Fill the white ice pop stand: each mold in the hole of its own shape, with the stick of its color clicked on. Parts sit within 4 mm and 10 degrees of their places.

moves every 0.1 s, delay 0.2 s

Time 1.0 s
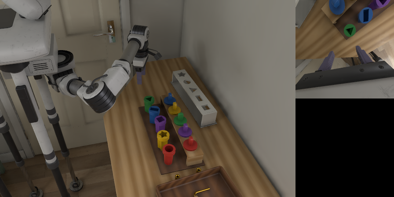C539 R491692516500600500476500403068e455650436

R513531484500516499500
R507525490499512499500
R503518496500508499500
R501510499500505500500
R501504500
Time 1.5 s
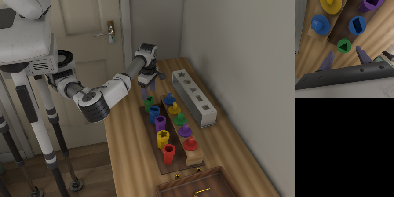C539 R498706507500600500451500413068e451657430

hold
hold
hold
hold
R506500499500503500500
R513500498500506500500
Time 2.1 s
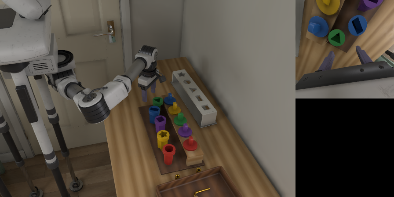C539 R499709507500600500447500415068e451658430

R519500497500509500500
R522500497500510499500
R518500497500508499500
R511500498500506500500
R505500499
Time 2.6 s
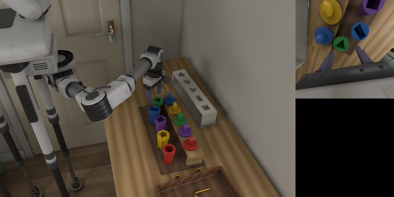C539 R505709506500600500439500421068e453657432

hold
hold
hold
R500509500
R500518500
R500516500
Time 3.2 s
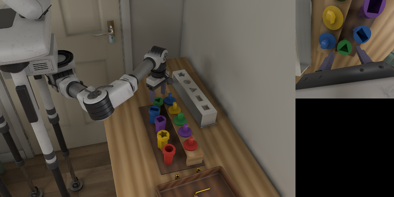C539 R509709505500600500434500425068e454657433

R500510500
hold
hold
hold
R500500500500500500476
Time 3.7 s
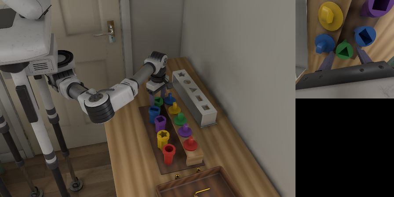C539 R509716505500600500434500425068e455660432

hold
hold
hold
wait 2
R500494500
R500484500500502500500
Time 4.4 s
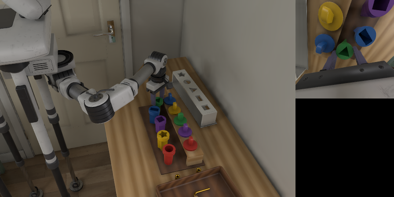C539 R509716505500600500434500425050e455660432

R500471500500504500500
R500459501500506500500
R500451501500508500500
R500449501500509500500
R505450503500509500500
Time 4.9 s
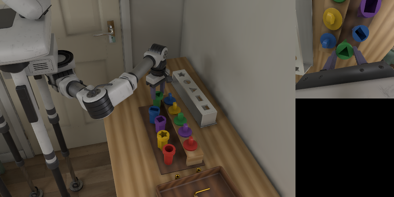C539 R509704505500600500430500429050e454654433

R513454508500508500500
R524462514500508500500
R535474519500508500500
R542485522500509499500
R544495524500509499500
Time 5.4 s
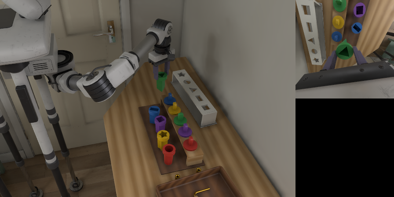C539 R515679508500600500419500441050e457641442

R545502524500508499500
R546509524500508499500
R544516523500509499500
R541523522500509499500
R535529518500508499500
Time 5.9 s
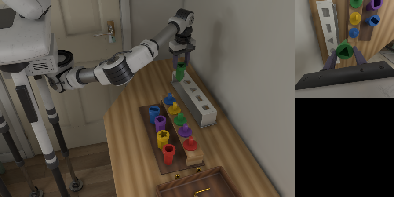C539 R538676521499600500411499455050e473640462

R526534513500507499500
R516532507500506499500
R508524503500504499500
R503514501500502499500
hold
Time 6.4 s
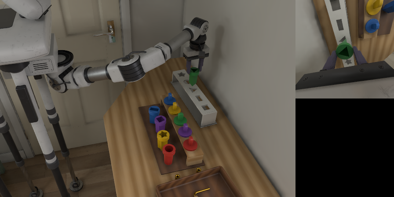C539 R554691529500600500405499469050e482648476

hold
hold
R500505499
R500511499500501500500
R500520499
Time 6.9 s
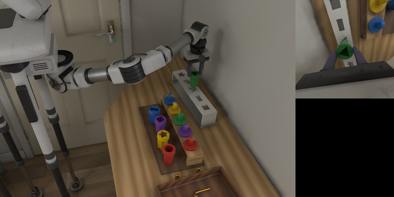C539 R555695530500600500405500470050e483649475

R500528500
R501533500
R501533500
R500526500
R500517500
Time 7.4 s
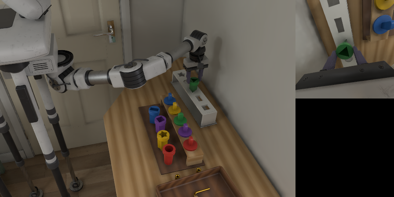C539 R555704529500600500404500471050e484655473

R500510500
R500507500
hold
hold
R500500500
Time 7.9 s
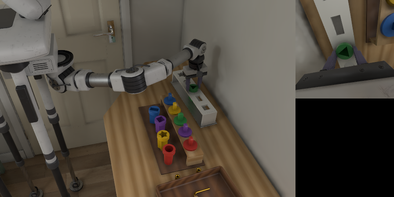C539 R555716529500600500404500471050e484659471

hold
R500500500500500500518
hold
hold
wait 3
R500498500
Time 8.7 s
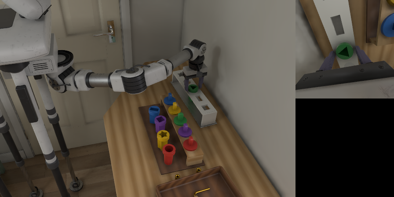C539 R555716529500600500404500471068e484659471

R499489499500499500500
R497478497500496500500
R486470489500490500500
R474468480500485500500
R465475471500482501500
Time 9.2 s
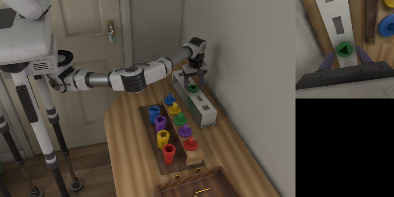C539 R554713529500600500405500470068e484657471

R460483467500481501500
R458491465500481501500
R457495464499482501500
R457499464499482501500
R457502464500481501500
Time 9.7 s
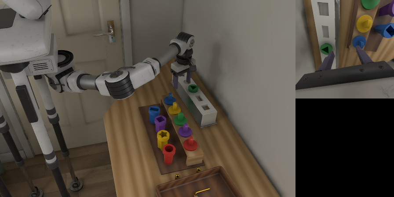C539 R536699514501600500420501440068e470650451

R457506464500481501500e460505463
R459511466500482501500
R464516470500483501500
R471520476500485501500
R482520485500489501500
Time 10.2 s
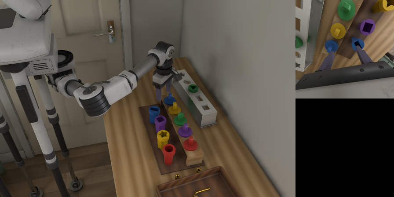C539 R515700497501600500442500418068e449653431

R491516493499493501500
R497509498
hold
hold
R500500500
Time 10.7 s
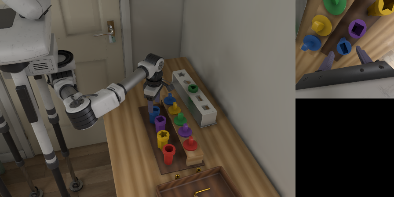C539 R504709488500600500461500408068e441659424

R500502500
R500510501
R500517501
R501516501
R501510501
R500504500
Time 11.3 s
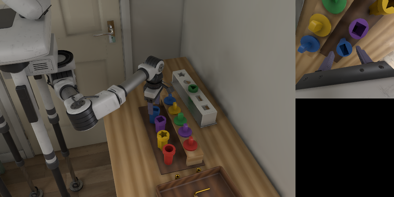C539 R504713488500600500461500408068e441661424

hold
hold
hold
R500500500500500500476
hold
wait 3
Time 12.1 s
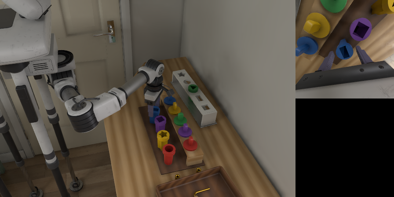C539 R504715489500600500461500408068e441662423

hold
hold
hold
R500495500500501500494
R500485500500503500500
R500472500500507500500
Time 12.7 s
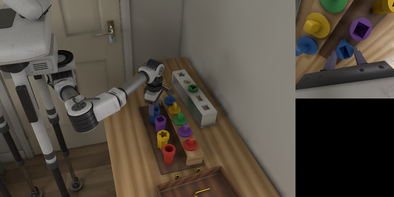C539 R504715489500600500461500408050e441662423

R499460501501511500500
R502453502501514500500
R506452504500516500500
R516457508499516500500
R528466513500516500500
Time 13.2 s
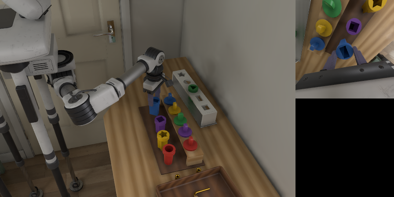C539 R505699489500600501447500415050e441653425

R538476516500516499500
R543485518500516499500
R545492520500516499500
R546497520500515499500
R546501520500515499500
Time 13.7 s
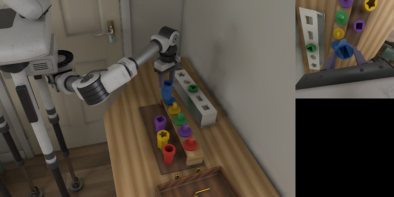C539 R521682495500600500424500436050e453642438

R546505519500516499500
R546510519500516499500
R545515519500516499500
R540520517500515499500
R533524513500513499500
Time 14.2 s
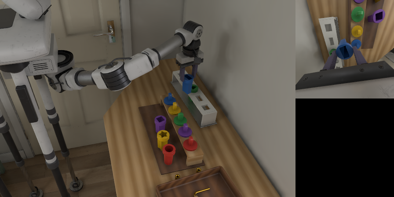C539 R543683505499600500409499458050e471642457

R522524508500511499500
R512520504500507499500
R504514501500504499500
R501506500
hold
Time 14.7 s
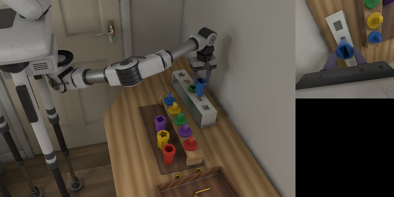C539 R560694512500600500402500482050e480649470

hold
R500505499
R500510499
R501519499
R501527499
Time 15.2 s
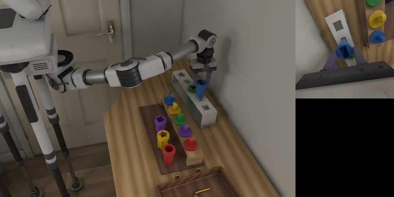C539 R560696512501600500401501484050e480650469

R500532499
R500531500
R500524500
R500517500
R500511500
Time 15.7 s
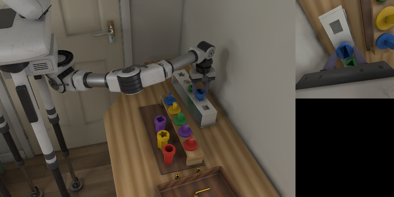C539 R560710512500600500401500484050e481656466

R501507500
hold
R500502499
hold
hold
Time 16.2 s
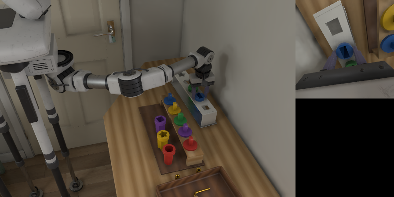C539 R560716512500600500401500484050e482659466

R500500500
hold
hold
hold
R500500500500500500518
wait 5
R500497500
R500488499
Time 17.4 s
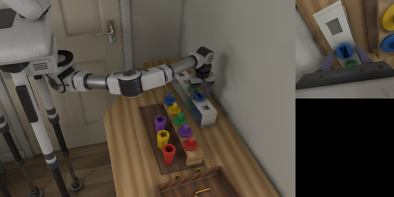C539 R560716512500600500401500484068e481659465

R496478496
R487469489500498500500
R478466482500497501500
R470471476500497501500
R466479472500497500500
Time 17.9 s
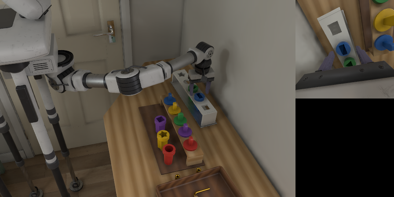C539 R558707510501600500402501483068e479654463

R464485470500497500500
R462489469500496501500
R461493469500496501500
R461497468499497501500
R461501468499497501500
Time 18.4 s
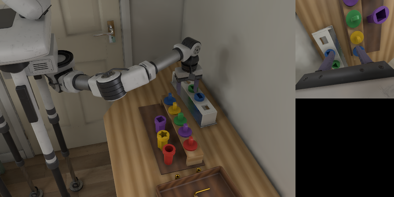C539 R540696495501600500403501477068e464647445

R462506469500497501500
R463513469500497501500
R467520472500497501500
R475526479500497501500
R483527487500498500500
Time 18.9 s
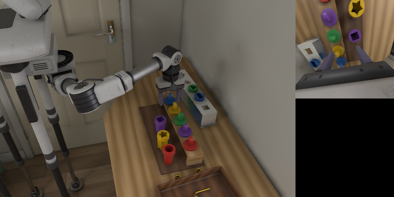C539 R519697478501600499404500471068e443647429

R492522493500498500500
R497514497
R499507500
R500502500
hold
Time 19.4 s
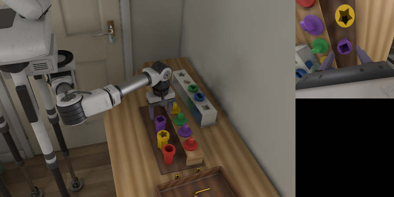C539 R511709472501600500406500467068e434653422

hold
R501510500
R502518500
R501517500
R500510500
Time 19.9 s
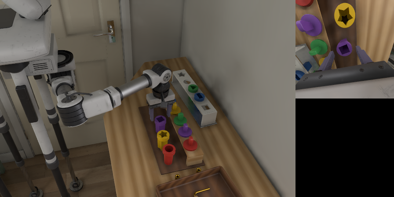C539 R511711472500600500406500467068e434654422

R500504500
R500501500
hold
R500500500
R500500500500500500476
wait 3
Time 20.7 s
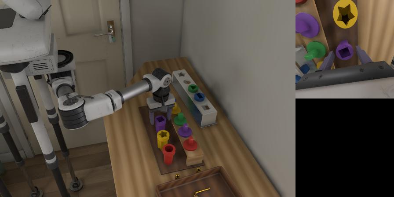C539 R511716472500600500406500467068e435656422

hold
hold
R500498500
R500489500
R500478500500501500500
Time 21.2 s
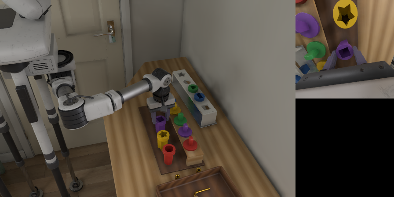C539 R511716472500600500406500467050e435656422

R500466501500502500500
R501456501500503500500
R503451502500503501500
R508451504500503501500
R519458509500503500500
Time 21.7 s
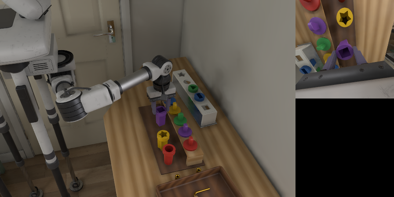C539 R511702472501600500405500470050e434650424

R529467513500504500500
R538478517500503500500
R544488519500503499500
R546496520500503499500
R547501520500503499500
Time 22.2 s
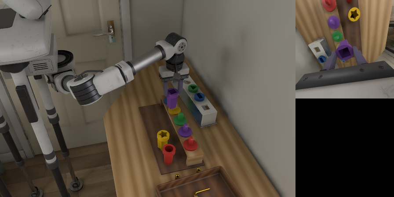C539 R526681478499600500403499476050e446640434

R547506520500503499500
R546510519500504499500
R545515519500504499500
R543519518500503499500
R537523515500503499500
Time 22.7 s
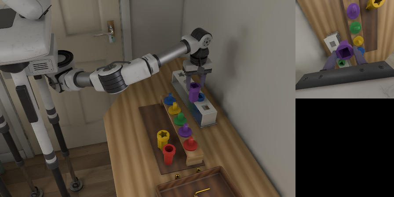C539 R551683489499600500402499483050e467643452

R529526511
R517523506500502499500
R507517502
R502509500
hold
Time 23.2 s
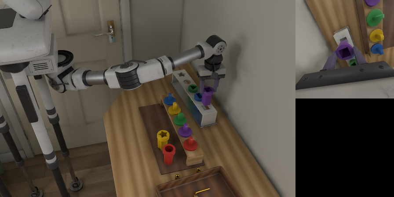C539 R565695495500600500401500487050e480651467

hold
hold
R500504499
R500510498
R501520498
R501528499
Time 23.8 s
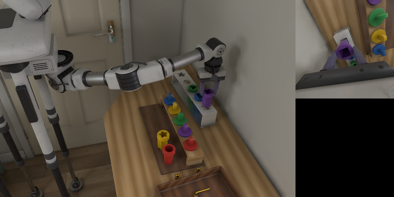C539 R566697495500600500401500487050e480652467

R500532500
R500531500
R500525500
R500517500
R500511500
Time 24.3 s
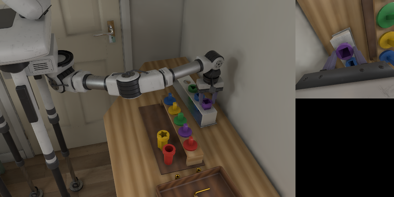C539 R566711495500600500401500487050e480658463

R501506500
R500503500
R500502499
hold
hold
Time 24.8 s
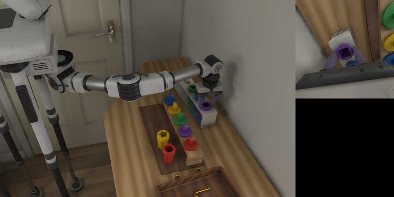C539 R566716495500600500401500487050e481661462

R500500500
hold
hold
hold
R500500500500500500518
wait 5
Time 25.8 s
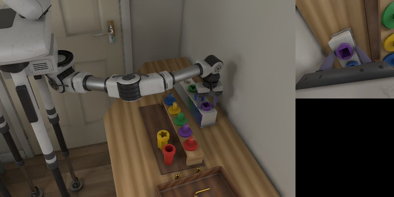C539 R566716495500600500401500487068e481661462

R500497500
R500487499
R496476497500498500500
R488466490499496500500
R478465481499495500500
R470471474500494500500
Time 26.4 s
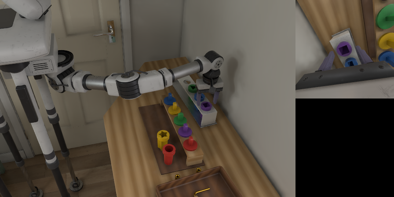C539 R565709494500600500401500485068e480658462

R464480469500493500500
R461488467500493501500
R460492466500494501500
R460497465500494501500
R460501465500493501500
